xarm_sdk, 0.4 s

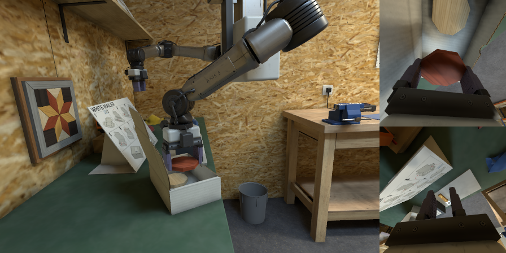R 552 -150 306, 0 0 -100, -67 -74 0, 30. L 439 457 111, 0 0 -100, -98 -20 0, 82. Base. Camera 528 1013 343, -20 -95 -22, -98 21 -6
right.set_servo_cartesian([552.2, -149.9, 305.9, -180.0, -0.1, -42.3])
right.set_gripper_position(269)
left.set_servo_cartesian([439.3, 457.4, 110.8, -179.9, 0.1, -78.3])
left.set_gripper_position(740)
base.move(0.0, 0.0, 0.0)

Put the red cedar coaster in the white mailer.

right.set_servo_cartesian([552.5, -150.1, 305.7, -180.0, -0.1, -42.3])
left.set_servo_cartesian([438.8, 458.5, 76.8, -179.9, 0.1, -77.8])
left.set_gripper_position(652)
base.move(0.1, -0.1, 0.0)
